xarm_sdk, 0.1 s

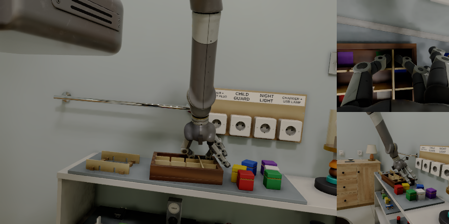R 769 -29 61, 47 11 -88, 36 -93 8, 9, tips 0 -17 175, 30 100 174, 0 15 178, -30 104 173. Camera -190 -338 323, 90 43 -9, 43 -90 7
arm.set_servo_cartesian([768.6, -28.9, 61.5, 174.6, -28.3, 24.0])
arm.set_gripper_position(50)
arm.move_thumb(0.0, -17.5, 175.1)
arm.move_index(30.3, 100.4, 173.8)
arm.move_middle(0.0, 14.8, 177.9)
arm.move_ring(-30.3, 104.1, 172.8)

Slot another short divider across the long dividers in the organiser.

arm.set_servo_cartesian([768.8, -28.9, 75.3, 174.6, -28.3, 24.0])
arm.set_gripper_position(66)
arm.move_thumb(0.0, -18.5, 176.1)
arm.move_index(30.3, 116.4, 163.8)
arm.move_middle(0.0, 16.7, 178.0)
arm.move_ring(-30.3, 116.1, 164.8)
